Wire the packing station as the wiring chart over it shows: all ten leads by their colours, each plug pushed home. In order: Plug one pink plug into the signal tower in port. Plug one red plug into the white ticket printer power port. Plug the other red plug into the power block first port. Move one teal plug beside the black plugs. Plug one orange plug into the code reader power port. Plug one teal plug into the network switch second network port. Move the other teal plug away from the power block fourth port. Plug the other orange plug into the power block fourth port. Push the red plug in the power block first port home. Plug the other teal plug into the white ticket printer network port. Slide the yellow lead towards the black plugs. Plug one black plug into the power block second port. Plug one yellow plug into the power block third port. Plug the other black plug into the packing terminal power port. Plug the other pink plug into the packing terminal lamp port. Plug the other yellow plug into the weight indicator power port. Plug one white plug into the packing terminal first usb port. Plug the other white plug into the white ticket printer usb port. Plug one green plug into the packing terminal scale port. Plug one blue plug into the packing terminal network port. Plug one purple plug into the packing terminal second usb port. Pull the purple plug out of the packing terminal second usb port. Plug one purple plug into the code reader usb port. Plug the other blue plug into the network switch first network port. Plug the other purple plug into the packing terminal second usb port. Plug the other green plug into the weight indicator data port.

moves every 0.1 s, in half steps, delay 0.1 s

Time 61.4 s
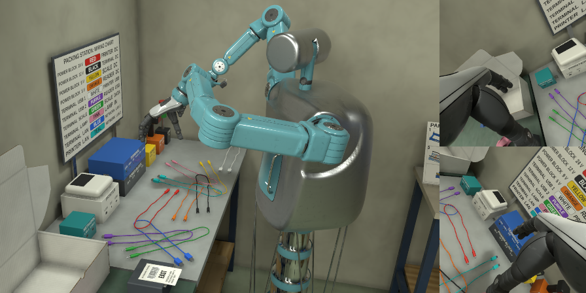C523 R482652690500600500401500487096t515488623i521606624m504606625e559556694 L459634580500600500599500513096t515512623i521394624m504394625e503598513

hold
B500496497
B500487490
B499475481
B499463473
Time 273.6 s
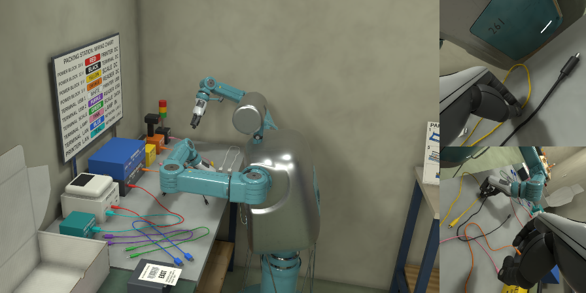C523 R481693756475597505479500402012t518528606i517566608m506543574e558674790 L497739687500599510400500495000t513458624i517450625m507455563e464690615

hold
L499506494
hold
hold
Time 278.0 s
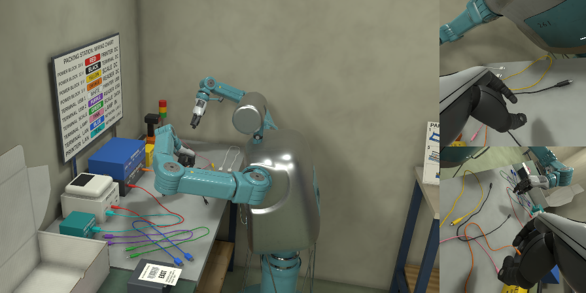C523 R480693756475597505479500402012t518528606i517566608m506543574e558674790 L473710671494600505430500428013t515473624i515433625m506457575e465673585

L483490487498482500500
L490496494500492500500
hold
hold
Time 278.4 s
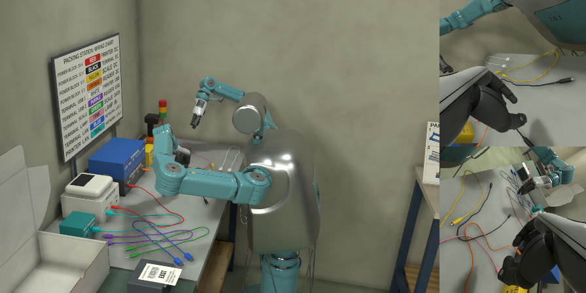C523 R481693756475597505479500402012t518528606i517566608m506543574e558674790 L469709668494600504439499421013t515473624i515433625m506457575e466671580

L500500500500500500500
hold
L500500500
hold
L500500502
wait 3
Lt500501500i500499500
Lt500508502i499490502
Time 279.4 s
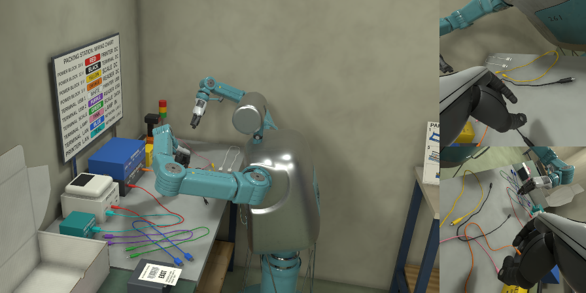C523 R480693756475597505479500402012t518528606i517566608m506543574e558674790 L469709668494600504439499421013t515473624i515433625m506457575e466672580

Lt500522502i499476502
Lt500532500i500467499
Lt500531497i501472496
hold
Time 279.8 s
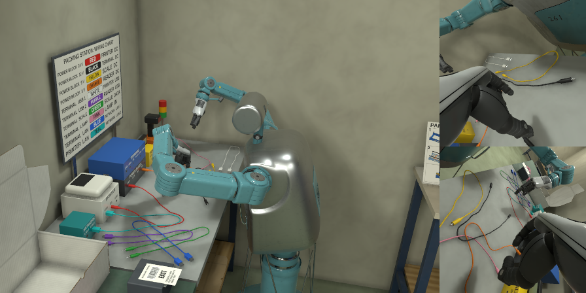C523 R480693756475597505479500402012t518528606i517566608m506543574e558674790 L469709669494600504439499421053t515498626i514404626m506457575e466672580

hold
hold
hold
L498502500500494500500t500496501i500505500
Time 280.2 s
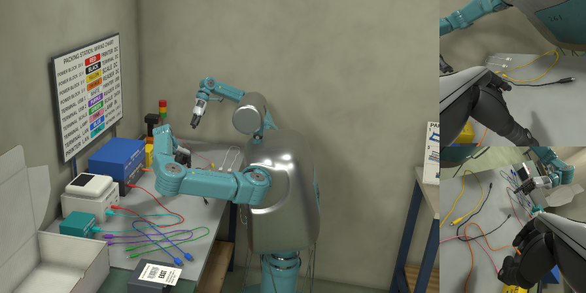C523 R480693756475597505479500402012t518528606i517566608m506543574e558674790 L469709669494600504439499421070t515512623i515398625m506457575e466672580

L497504503500488500500t500490501i500511500
L493508504500478500500t500487501i500510500
L489512505500470502500t500488499i500506498
L487516507500464502500t500489494i500507490
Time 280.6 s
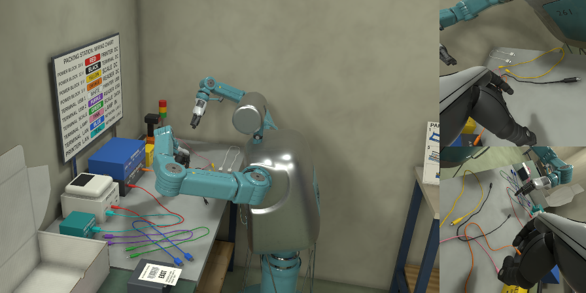C523 R480693756475597505479500402012t518528606i517566608m506543574e558674790 L468710669493600503452499412050t515499624i515410625m506457575e467671578

L487516507500462502500t500488486i500512482
L487516507500462502500t501489484i501510484e510478488
L487516507503462503500t501491488i501509491
L487516507501462504500t501489494i501510498
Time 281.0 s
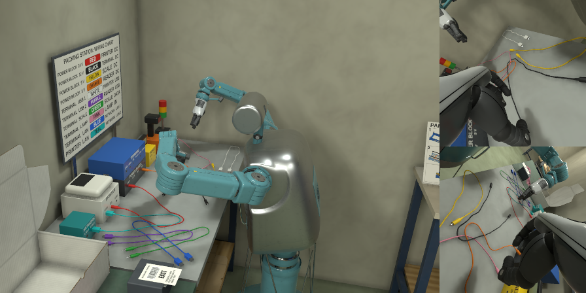C523 R481693756475597505479500402012t518528606i517566608m506543574e558674790 L465714671490600501478499402029t516484609i516424608m506457575e468667576

L487516507500462502500t501490498i501505500
L487516507500462502500t501496499i501505500
L489516507500462502500i500504500
L489516507500462502500t500501500
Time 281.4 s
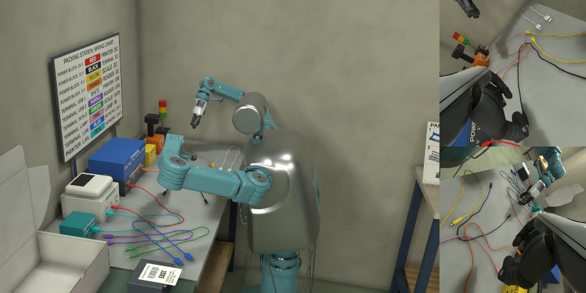C523 R480693756475597505479500402012t518528606i517566608m506543574e558674790 L463717672489599499503499400017t517476606i517431608m506457575e469664576

L487516507500462502500t500499500i500502500e504476520
L487516507500462502500t500496500
L487516507498462502500t500498499i501502499m500500499
L487516507498462502500t500494498i501507497m500500497
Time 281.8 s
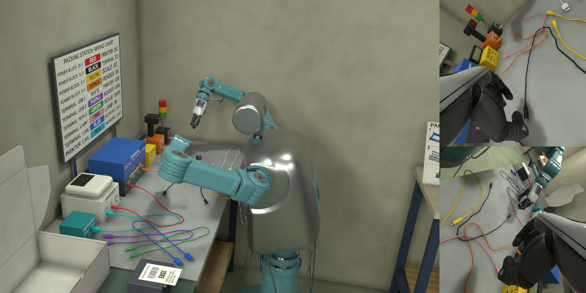C523 R481693756475597505479500402012t518528606i517566608m506543574e558674790 L460720673489599495530499405015t517475606i517433608m506457575e470660580

L487516507501462504500t500499500i500501500m500499500
L489516507501462504500i499498501m500500501
L489516507498462502500t500501501
L487516507498462500500e499490541
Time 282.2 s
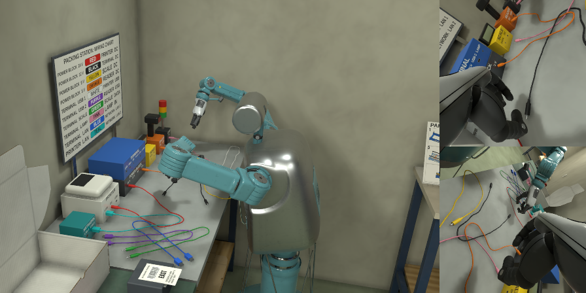C523 R481693756475597506479500402012t518528606i517566608m506543574e558674790 L457724675489599491558499419012t517473606i517434608m506457574e469658588

L487518507498460502500
L487516507498460502500
L489516507498462502500
L489516507498462502500
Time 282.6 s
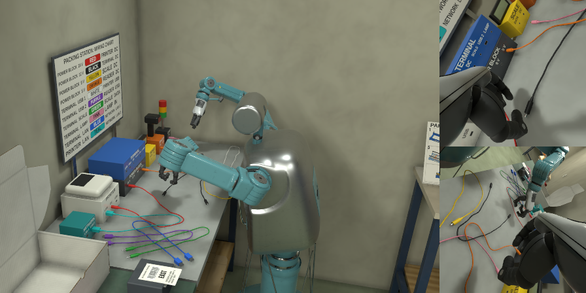C523 R480693756475597506479500402012t518528606i517566608m506543574e557675790 L455727676490599488577499436012t517473606i517434608m506457574e469657595

L489518507498462502500
L489518507498462500500
L489520507498464500500
L491522506498466502500e504504544
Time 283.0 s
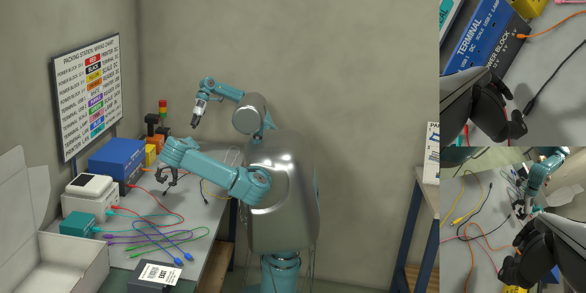C523 R480693756475597506479500402012t518528606i517566608m506543574e557675790 L452731677494599484591499460012t517473606i517434608m506457574e468658604

L493524506498470502500
L495522503498480500500
L496520501500490500500
L498512500500496500500
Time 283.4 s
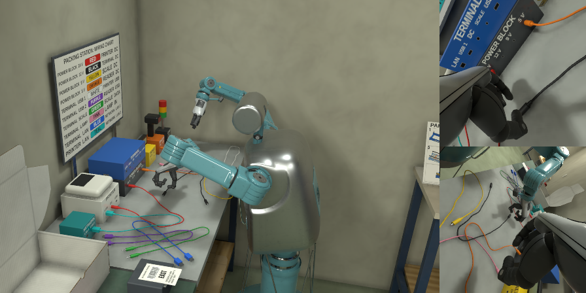C523 R481693756475597506479500402012t518528606i517566608m506543574e557674790 L451736678496598482597500477012t517473606i517434608m506457574e469661612

hold
hold
hold
L502514502502500500500
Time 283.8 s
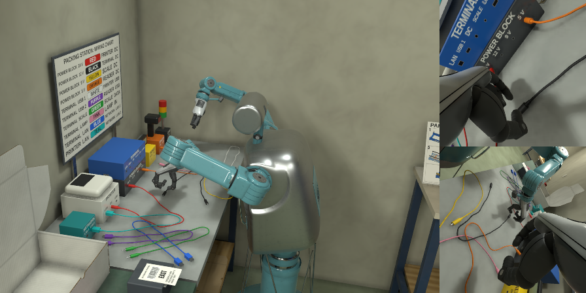C523 R481693756475597505479500402012t518528606i517566608m506543574e557674790 L451737678496598482598500478012t517473606i517434608m506457574e468661613

L504526501
L502530502
L500524502
L500516500
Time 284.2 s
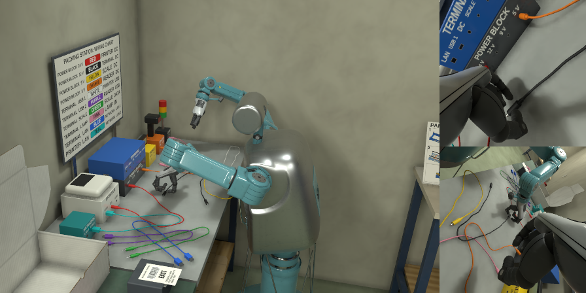C523 R480693756475597505479500402012t518528606i517566608m506543574e557674790 L451742678497598483598500478012t517473606i517434608m506457574e468664614

hold
L500502500
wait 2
Lt501495500i501505500
hold
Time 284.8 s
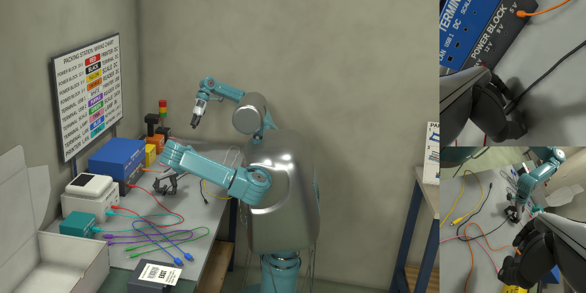C523 R481693756475597505479500402012t518528606i517566608m506543574e557674790 L451743678496598483598500478012t517473606i517434608m506457574e467665614

Lt500496500
Lt500498500i500505500
hold
Lt500498500i500505500
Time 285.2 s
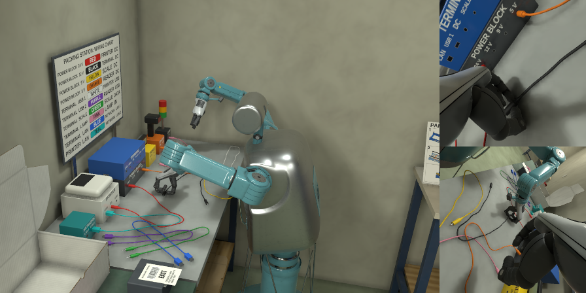C523 R481693756475597505479500402012t518528606i517566608m506543574e557674790 L451743678496598483598500478004t518467606i518441608m506457574e467665615

Lt500497500i501505500
Lt500499500i500500501
Lt500499499i500502499m500500499
Lt501496497i501504497m500500497
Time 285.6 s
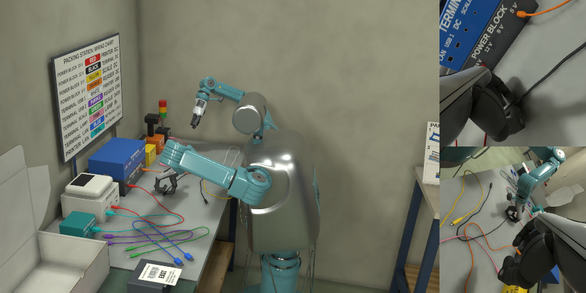C523 R481693756475597505479500402012t518528606i517566608m506543574e557674790 L451743678496598483598500478002t518467607i518443608m506457574e467665614

Lt501494496i501506496
Lm500500497
L500496500t500494497i501507497m500500497
L500490500t500494498m500500497
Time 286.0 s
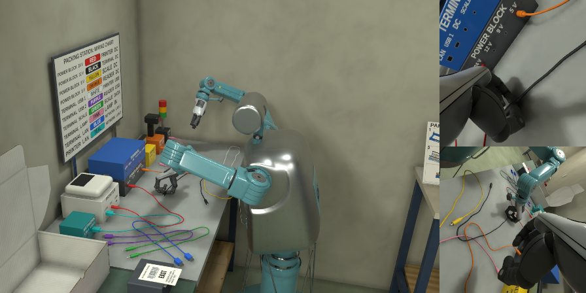C523 R481693756475597505479500402012t518528606i517566608m506543574e557674790 L451743678497598483598500478000t518465605i519443607m506457571e467665614

L500478500m500500497
L500462500m500500497
L500464500e509472496
L500480500m500500497e506484499
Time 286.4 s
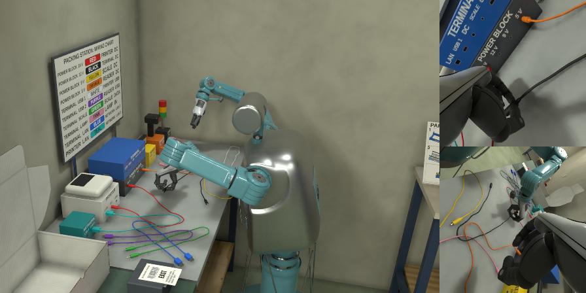C523 R480693756475597505479500402012t518528606i517566608m506543574e557674790 L451737678496598483598500478000t518465606i519444608m506457567e468661613

hold
hold
Lm500499498
L498496500500502502500
L496490501500508500500
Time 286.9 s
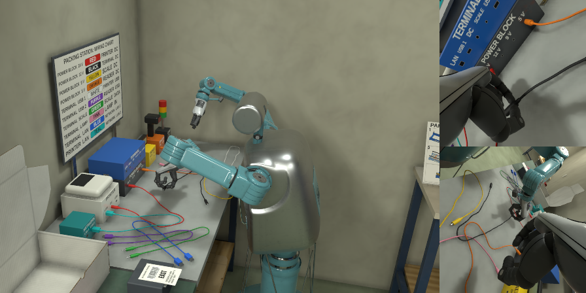C523 R480693756475597505479500402012t518528606i517566608m506543574e558674790 L451736678497598483598500478000t518465606i519444608m506456564e469661613

L493478504500516500500
L489466507498524500500
L485458507498532500500
L484452510498536498500
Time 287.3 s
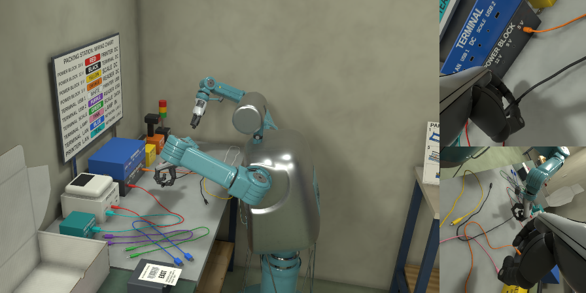C523 R480693756475597505479500402012t518528606i517566608m506543574e558674790 L450732679494598483595500468001t518465606i519444608m506456563e469659610

L482450510498538498500
L482450510498538498500e505482468
L484450510498538500500
L483450508498538500500
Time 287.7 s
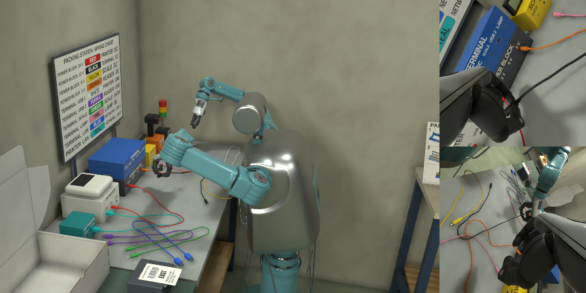C523 R480693756475597505479500402012t518528606i517566608m506543574e558674790 L446721681490598483582498443001t518465606i519444608m506456563e469656604

L482452510498538500500
L478456511498536500500
L474468514498538500500
L471482515498538500500
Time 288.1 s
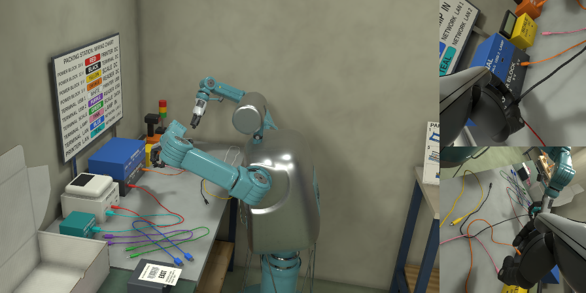C523 R481693756475597505479500402012t518528606i517566608m506543574e558674790 L442711683485598485564498423001t518465606i519444608m506456563e469655599

L469504515498538500500
L471522517498538500500
L474538514498538500500
L478546513498538502500e486540509
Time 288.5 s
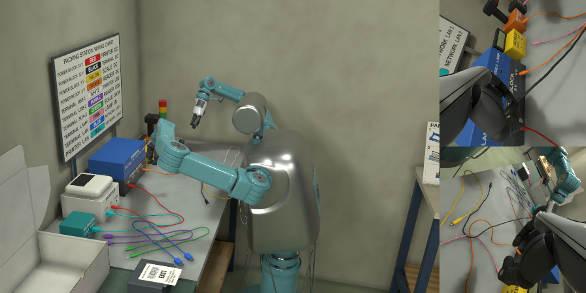C523 R480693756475597505479500402012t518528606i517566608m506543574e558674790 L435712687481597488537496407001t518465606i519444608m506456563e466664599

L482548510498538502500
L482548510498538502500
L482550510498538502500
L482550510498538502500
